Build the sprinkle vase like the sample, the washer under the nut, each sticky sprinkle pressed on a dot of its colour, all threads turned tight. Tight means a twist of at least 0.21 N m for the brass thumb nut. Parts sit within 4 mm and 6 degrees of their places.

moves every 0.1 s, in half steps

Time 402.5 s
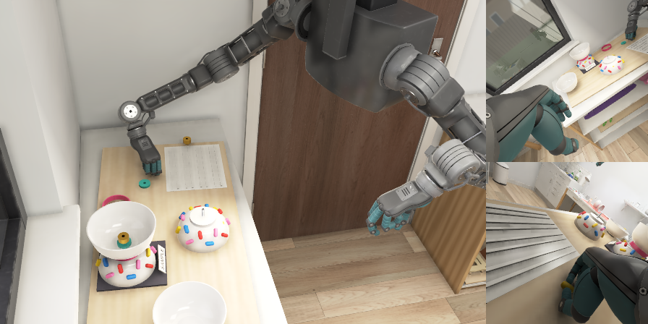C539 R434796594501600499559498419001t517534607i518558608m506543574r490540566e490722653 L593719463500600500598500521040t515481625i523426625m506426625r490460566e679715513

R500496500t501502498i501495498m500500498r500500498
R500496500t501504497i501493497m500500497r500500497
R500494500t501505497m500500497
R500490500t500507497i501493497m500500497r500500497
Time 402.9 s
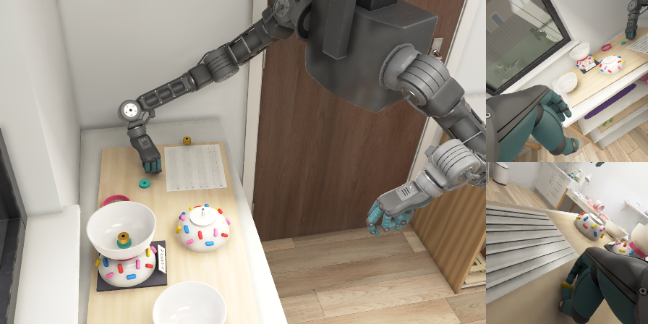C539 R435795594501600499559498419001t518534606i519556607m506543571r490540563e490722654 L593719463500600500598500521040t515481625i523426625m506426625r490460566e679715513

R500488500i501494497m500500497r500500497
Rt500506498m500500497
Rt501504498i501495497m500500497r500500497
Ri501496498m500500497
